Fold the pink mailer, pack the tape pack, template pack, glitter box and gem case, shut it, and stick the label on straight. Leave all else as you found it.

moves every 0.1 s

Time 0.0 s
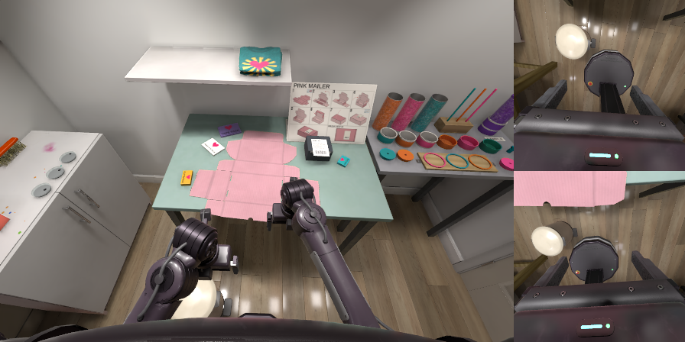C551 R523673326500600500600500498110e553626240 L469656289500600500600500498110e427620211

R500499499 L500499499
B503497500
B510491502
B520481504
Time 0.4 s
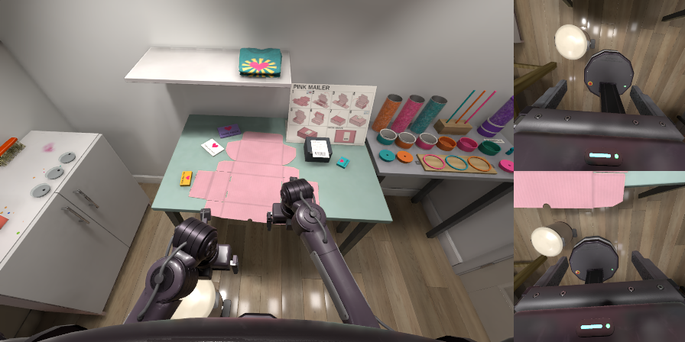C551 R524673327501600500600499498110e553626241 L469656290500600500600500498110e428620212

B529472505
B536465505
B541461506
B544459507
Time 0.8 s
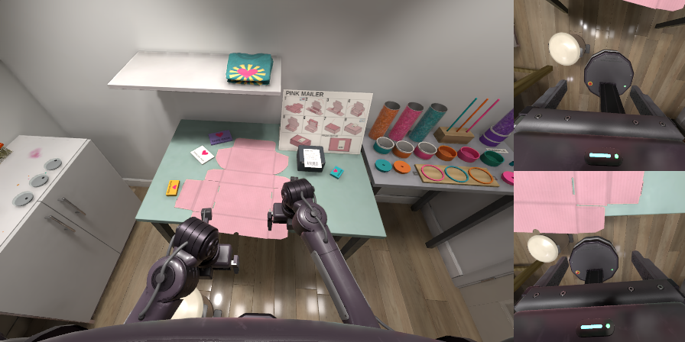C551 R523673326500600500600500498110e552626240 L469656290500600500600500497110e427620211

B545458508
B542460507
B537465506
B531471505
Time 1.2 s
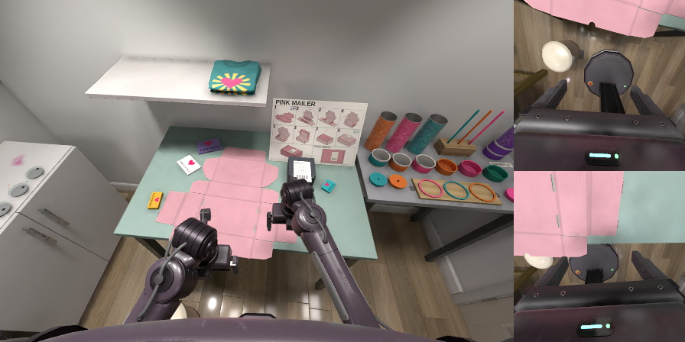C552 R523673325500600499600500498110e550626237 L468656289500600500600500498110e425620208

B523478504
L497500497 B513487502
B506496501
B508500501
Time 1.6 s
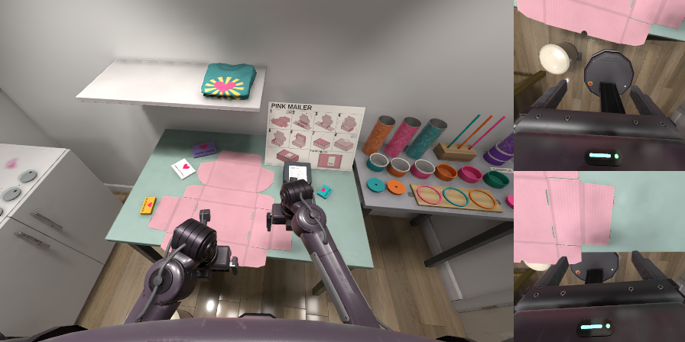C551 R523673325500600500600500498110e552626239 L468656289500600500600500498110e426619209

B518501503
B530500506
B540500507
B546499508
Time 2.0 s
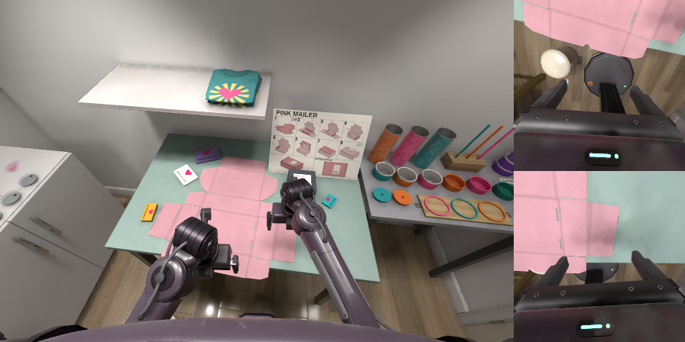C551 R524673327500600500600500498110e553626239 L469656290500600500600500497110e428620210

B548499508
B546500509
B541500508
B533500506
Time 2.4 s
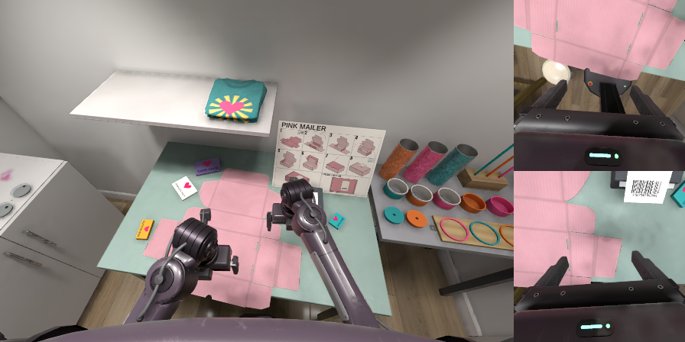C552 R523673325500600499600500498110e552626237 L469656289500600500600500498110e427620207

B524500504
B513500502
hold
hold
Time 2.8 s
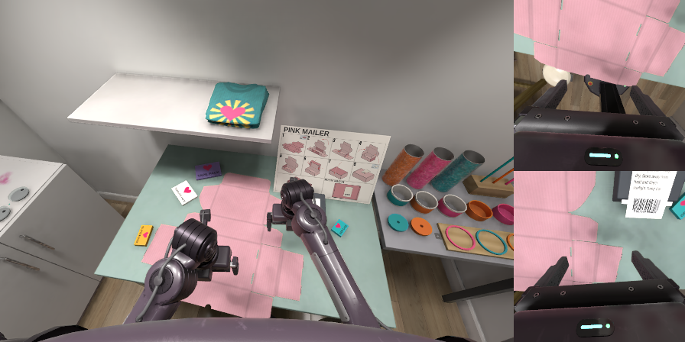C552 R523673324500600499600500498110e553626239 L469656288500600500600500498110e427619209

hold
hold
hold
hold
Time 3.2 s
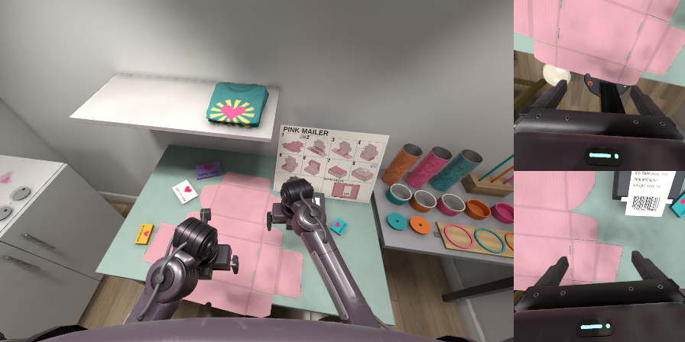C551 R523673326500600500600500498110e553626241 L469657290500600500600500498110e428620211

hold
hold
hold
hold
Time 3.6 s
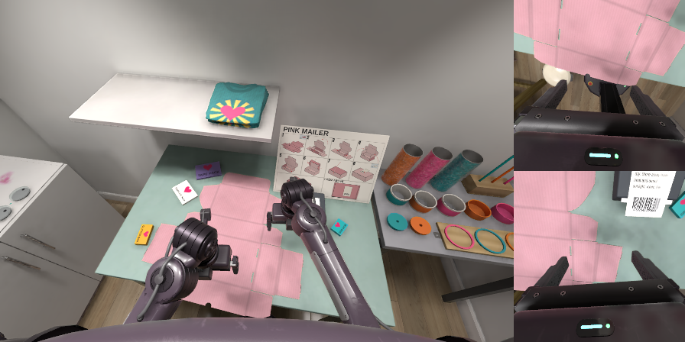C551 R523673326500600500600500498110e552626240 L469656289500600500600500498110e428620211

L501500500
L504500505502503500500
L510500511506508500500
L516501517510514501500
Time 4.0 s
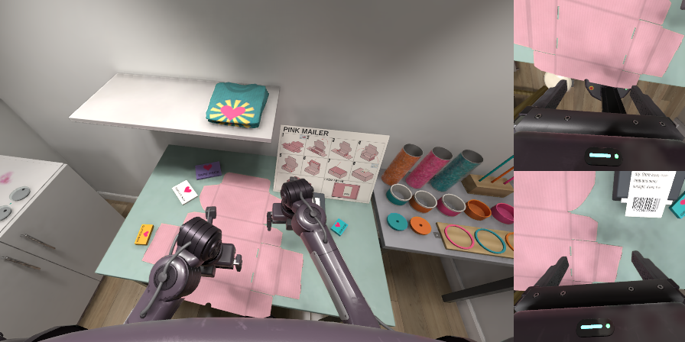C551 R523673326500600500600500498110e552626240 L472657293500600506599501489110e427620213

L523502522513520501500
L529503524515525501500
L534506522517530501500
L535510517517534502500
